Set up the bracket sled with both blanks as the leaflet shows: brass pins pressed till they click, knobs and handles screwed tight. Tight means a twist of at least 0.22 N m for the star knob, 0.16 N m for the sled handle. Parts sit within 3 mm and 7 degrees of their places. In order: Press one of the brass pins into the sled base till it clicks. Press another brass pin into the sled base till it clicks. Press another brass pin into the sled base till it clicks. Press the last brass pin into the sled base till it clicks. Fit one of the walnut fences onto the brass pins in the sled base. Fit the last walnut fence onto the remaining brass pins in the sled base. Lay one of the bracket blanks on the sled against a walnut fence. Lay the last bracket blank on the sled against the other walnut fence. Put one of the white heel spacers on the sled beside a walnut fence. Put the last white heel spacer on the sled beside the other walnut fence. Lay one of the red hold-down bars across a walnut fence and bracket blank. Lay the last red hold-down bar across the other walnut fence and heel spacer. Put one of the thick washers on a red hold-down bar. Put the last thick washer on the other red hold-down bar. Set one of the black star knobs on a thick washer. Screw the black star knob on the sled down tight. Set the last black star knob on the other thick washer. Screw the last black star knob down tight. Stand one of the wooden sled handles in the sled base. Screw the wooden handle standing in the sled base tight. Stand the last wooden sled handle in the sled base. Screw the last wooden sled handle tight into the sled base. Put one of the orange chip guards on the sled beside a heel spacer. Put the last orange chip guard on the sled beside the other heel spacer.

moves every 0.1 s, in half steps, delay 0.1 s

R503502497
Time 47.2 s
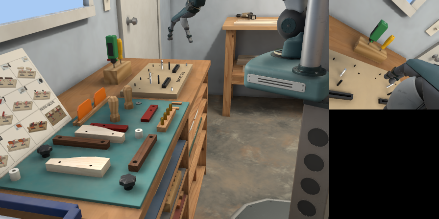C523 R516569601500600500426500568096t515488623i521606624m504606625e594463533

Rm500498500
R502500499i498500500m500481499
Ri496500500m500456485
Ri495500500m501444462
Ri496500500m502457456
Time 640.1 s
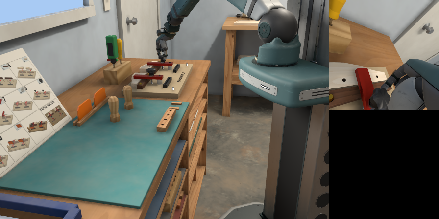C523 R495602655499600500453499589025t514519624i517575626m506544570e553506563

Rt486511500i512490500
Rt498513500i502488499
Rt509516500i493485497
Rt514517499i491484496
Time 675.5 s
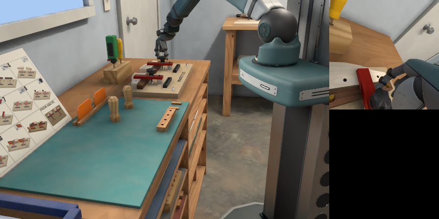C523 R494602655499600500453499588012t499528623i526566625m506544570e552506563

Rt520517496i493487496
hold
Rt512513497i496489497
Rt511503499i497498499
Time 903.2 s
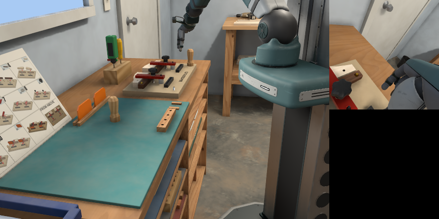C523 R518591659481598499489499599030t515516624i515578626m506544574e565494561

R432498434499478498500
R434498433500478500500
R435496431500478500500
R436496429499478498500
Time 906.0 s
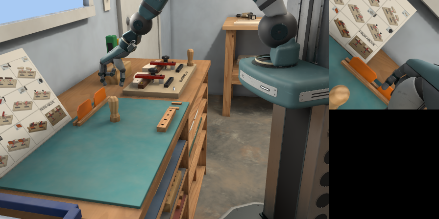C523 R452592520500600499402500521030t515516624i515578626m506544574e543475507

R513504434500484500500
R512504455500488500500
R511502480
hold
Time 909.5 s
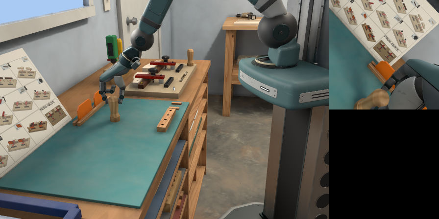C523 R453603507500600500401500511018t515523625i515568625m506544572e537478503

Rt501517496i502484496m500500497
Rm500500497
Rm500500497
hold
R506484513m500500497
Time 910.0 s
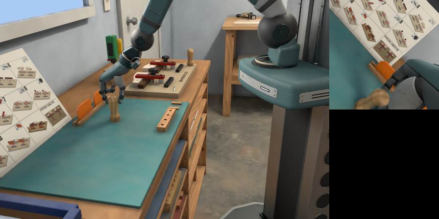C523 R453603507500600500401500511017t515524624i515568625m506544568e537478503

R509456524501502502500
R520448550500508500500m500500497
R535460581498516501500
R543478600498522501500m500501498
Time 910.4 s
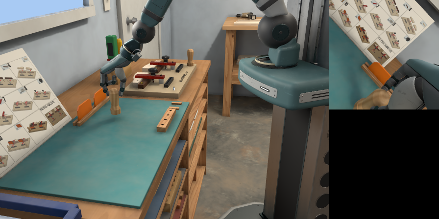C523 R455596512500600501401499514017t515524624i515568625m506544565e543474504

R551488606500522500500
R557492607500522500500
R564494609500522500500
R570498607500524500500
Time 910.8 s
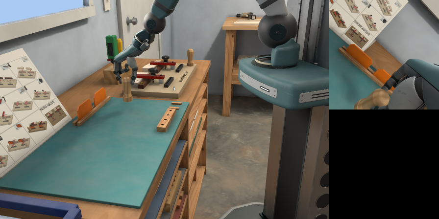C523 R463592528499600500404499529018t515524624i515568625m506545563e550471510

R575500606501524502500
R581500602500524500500
R586500600500524500500
R591502595500524500500
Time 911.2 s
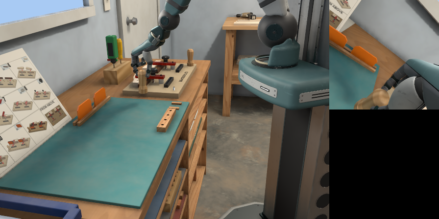C523 R478592550499600500412499548018t515524624i515568625m506545563e557469515

R597506587500524500500
R596506577502524501500
R589506564502522501500
R576506549502518499500
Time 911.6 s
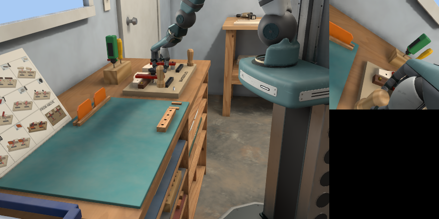C523 R496592566498600501423498563018t515524624i515568625m506545563e563467518

R563506540500514500500
R548506530500510500500t500516496m500500499
R528502519
R515500510
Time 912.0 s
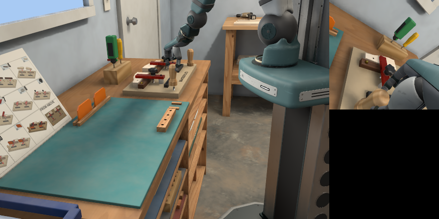C523 R507594573498600501431498572018t515524624i515568625m506545563e567466520

hold
hold
hold
hold
R514500504
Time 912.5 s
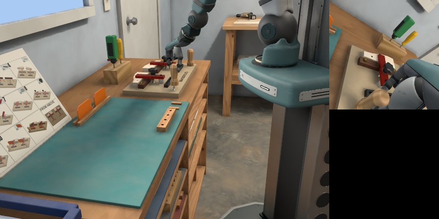C523 R508594574499600501431498572018t515524624i515568625m506545563e567466520

R516500504500500500500
R516500504
hold
hold
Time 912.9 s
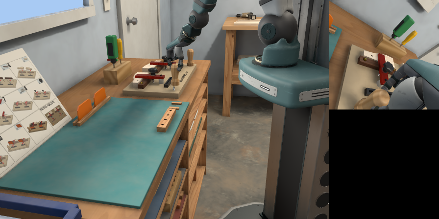C523 R509593574499600502431498572018t515524624i515568625m506545563e567466520

R510502506
R505508503
R500514500499498502500
R502510499
hold
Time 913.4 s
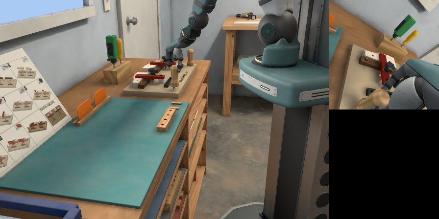C523 R508595573499600501431498572018t515524624i515568625m506545563e566467521

hold
hold
R510504506
R509506504501498502500
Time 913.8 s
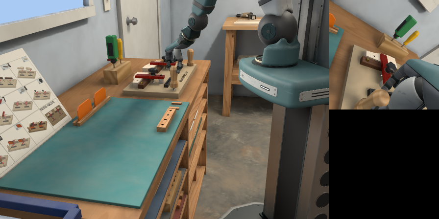C523 R508595573498600501430498572018t515524624i515568625m506545563e566467521

R508504506
R508502506
hold
R507500504
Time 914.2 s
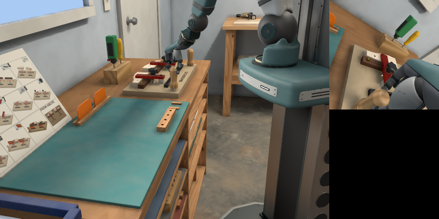C523 R508596573498600502430498572018t515524624i515568625m506545563e565468522

R509500504
R511500503
hold
R512500505
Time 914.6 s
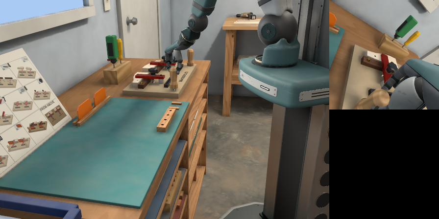C523 R508596572498600502430497571018t515524624i515568625m506545563e565467522

hold
R512500507t499516496i503483495
hold
R510502507
R508502508
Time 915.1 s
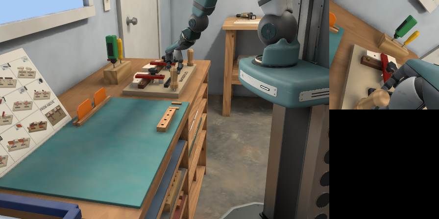C523 R508596572498600502430497572017t514524624i515568625m506545563e565467522

hold
R508500506
hold
hold
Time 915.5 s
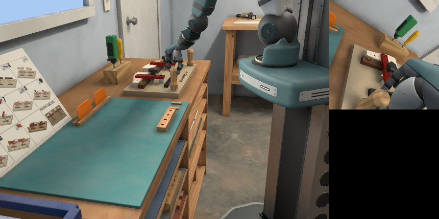C523 R508597573498600502430497572017t513524624i515568625m506545563e565468522

R509500504t502516496
R509502504
R510506506
hold
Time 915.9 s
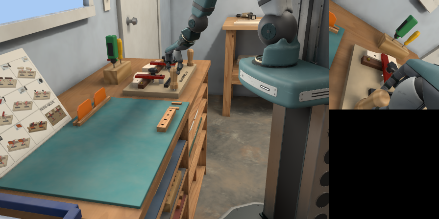C523 R508597572498600502430497572018t513524624i515568625m506545563e565468522

hold
hold
hold
R510502506
R510506506
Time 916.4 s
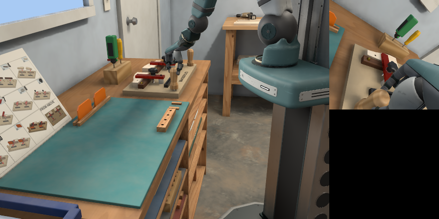C523 R508597573498600502430497572018t513524624i515568625m506545563e564468523

R509506504498500501500t503517496i502484496
R509506504499502502500
hold
hold
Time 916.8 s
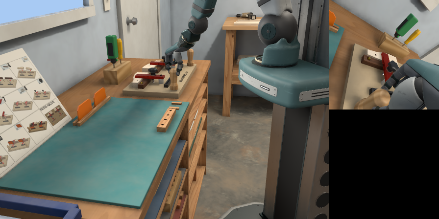C523 R508598573497600501431497572017t513525624i515569626m506545563e564468523

hold
Rt501509498i501492498m500500501
Rt500496500i500504500m500500502
Rt498495500i502505500m500500503
Rt492497500i508502500m500500503
Rt485503500i514497500
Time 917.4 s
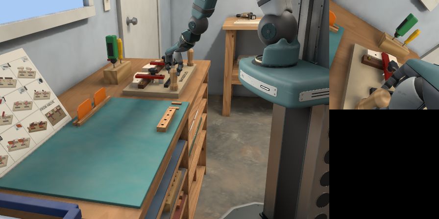C523 R508598572497600501431497572021t512523624i515572626m506545564e564468523

Rt483509500i517492500m500500502
Rt488510500i512490500
Rt499512500i503489499m500500502
Rt509515500i494485497
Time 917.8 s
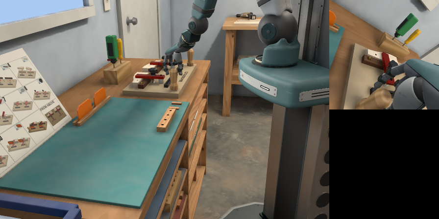C523 R508599572497600501431497572013t495527624i533566626m506545567e563469523

Rt513516499i490484495
Rt515510500i492488496
Ri492488496
Rt515509499i492488496
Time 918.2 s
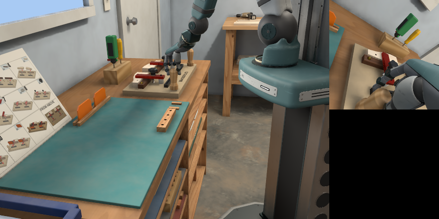C523 R508599572497600501431497572005t497533624i531561626m506545568e563469523

Rt515511498i492488495m500500501
Rt516512497i492488495
Rt516513496i492487495
Rt515514495i492486495
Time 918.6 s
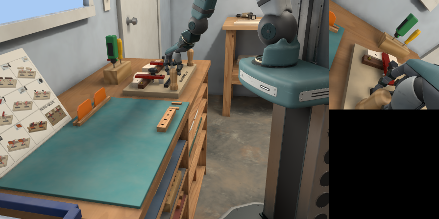C523 R507599572497600501431497572010t501529625i527564626m506545569e563469523

Rt514516495
Rt512517495i496484495
Rt503499499i496502499
Rt501496499i498504499
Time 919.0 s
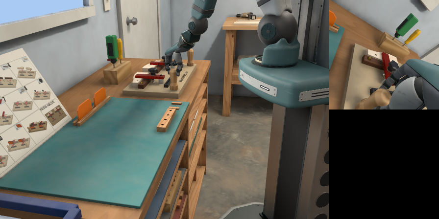C523 R507599572497600501431497572016t512525625i517568626m506545569e563469523

Rt499495500i500504500
Rt494497500i506502500
Rt487502500i512498500
Rt483507500i517493500
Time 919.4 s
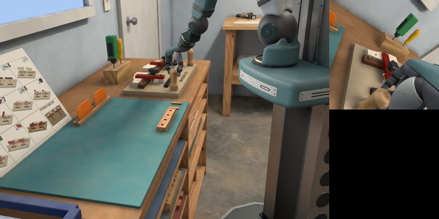C523 R508599572497600501431497572022t513521624i515572626m506545569e563468523

Rt485510499i514491500
Rt494511500i506490500
Rt505514500i497487498
Rt512516500i491484496
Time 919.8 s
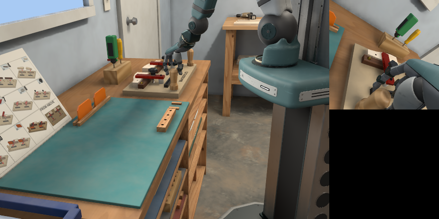C523 R508599572497600501431497572010t494529624i534564626m506545569e563468523

Rt515510500
Rt515509500i492488496
Rt515509499i492488495
R510502506t515510498i492488495
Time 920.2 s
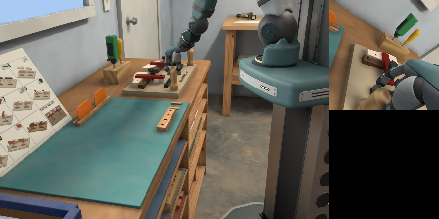C523 R508598572497600501431497572006t498532625i531561626m506545569e563468523

Rt515512497i492488495
Rt515513496i492488495
Rt515514496i492487495
Rt514515495i493486495
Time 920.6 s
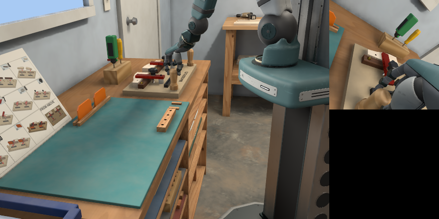C523 R507599573497600501431497572012t503528625i525565626m506545569e563469524

Rt513516495
Rt505499500i496501500
Rt502497500i498504500
Rt501495500i499505500
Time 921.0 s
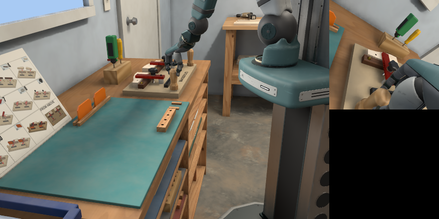C523 R507599573497600501431497572017t512525624i516568626m506545569e563469524

Rt497496499i502503499
Rt490499500i509500500
Rt484505500i515495500
Rt483510500i516491500
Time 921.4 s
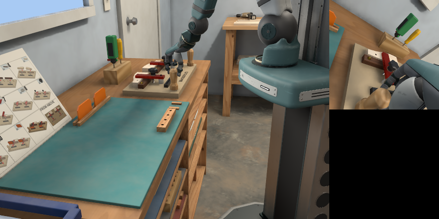C523 R508599572497600501431497572023t509521624i518573626m506545569e563469524

Rt490511499i510490499
Rt501513500i501488499
Rt511515500i493485497
Rt514516499i491484496
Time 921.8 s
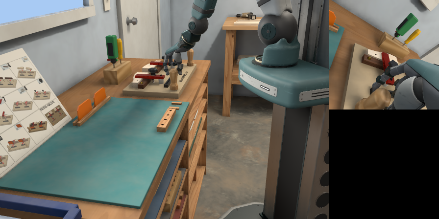C523 R508599572497600501431497572007t494531624i533562625m506545569e563469524

Rt515510500i492488496
Rt514509499i491488495
Rt514509498i491489495
Rt514511497i491489495
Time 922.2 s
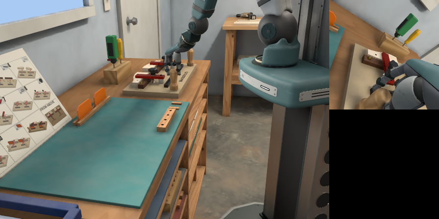C523 R508599572497600501431497572006t500532625i530561626m506545569e563469523

Rt514513496i492488495
Rt514514496i492487495
Rt513516495i493486495
Rt512517495
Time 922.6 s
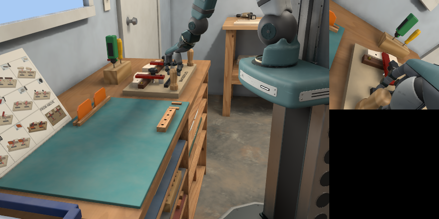C523 R507599572497600501431497572014t507526625i522567626m506545569e563469524

Ri497484495
Rt501498499i498502500
Rt499495499i499505500
Rt497495499i502505500
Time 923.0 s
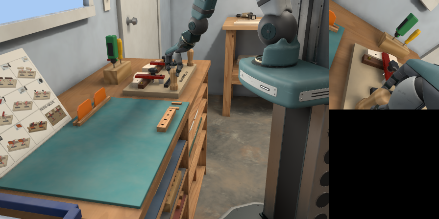C523 R508599572497600501431497572016t515525625i515568626m506545569e563469524

Rt492498500i507502500
Rt485503500i513497500
Rt482508500i516492500
Rt486510500i512490500
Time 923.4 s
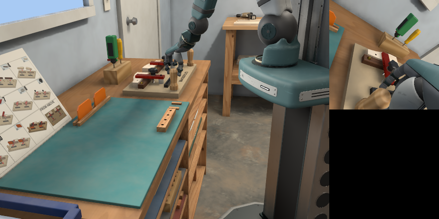C523 R508599572497600501431497572023t510521624i519573626m506545569e563469524

Rt496511500i504490499
Rt507515499i495487497
Rt513517499i491484495
Rt515510500i492487496
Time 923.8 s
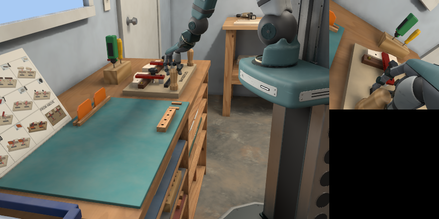C523 R508599572497600501431497572006t495532624i532562626m506545569e563469524

Rt515509500i493488496
Rt515509499i492488496
Rt514511497i492488495
Rt514512497i492488495
